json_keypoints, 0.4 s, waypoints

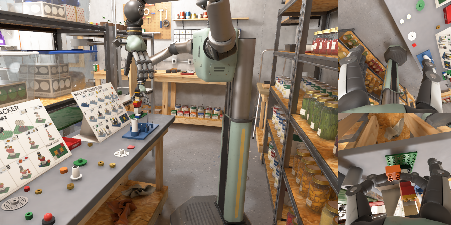R 470 -514 70, 11 41 -91, -91 41 7, 25, tips 0 -24 129, 23 80 145, 0 19 131, -23 78 145. L 464 386 398, 0 0 -100, 54 -84 0, 126, tips 0 76 145, 23 -74 147, 0 -74 147, -23 -74 147. Base. Camera 435 1406 502, -10 -96 -25, -99 10 1
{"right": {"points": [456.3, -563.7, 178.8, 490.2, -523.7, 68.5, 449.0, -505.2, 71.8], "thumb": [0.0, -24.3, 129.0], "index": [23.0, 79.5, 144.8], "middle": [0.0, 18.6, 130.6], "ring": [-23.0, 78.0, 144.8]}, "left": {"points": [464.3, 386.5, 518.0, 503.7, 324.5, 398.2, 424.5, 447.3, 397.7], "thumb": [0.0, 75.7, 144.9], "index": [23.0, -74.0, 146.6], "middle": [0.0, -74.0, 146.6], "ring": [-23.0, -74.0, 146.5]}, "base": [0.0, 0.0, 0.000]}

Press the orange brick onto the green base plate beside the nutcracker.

{"right": {"points": [456.6, -560.5, 159.4, 483.7, -518.6, 49.3, 456.3, -505.9, 51.5], "thumb": [0.0, -17.3, 126.9], "index": [23.0, 79.2, 144.9], "middle": [0.0, 7.1, 124.0], "ring": [-23.0, 77.7, 145.0]}, "left": {"points": [464.5, 386.5, 517.7, 503.8, 324.6, 397.9, 424.6, 447.3, 397.5]}, "base": [0.1, 0.2, 0.000]}
